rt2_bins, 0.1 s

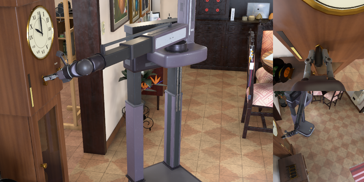R 242 -900 1373, -66 -68 -32, -71 70 -1, 21. Camera 1808 -1372 1935, -79 48 -37, 53 85 -1

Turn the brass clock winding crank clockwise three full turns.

0 119 136 129 128 128 128 190
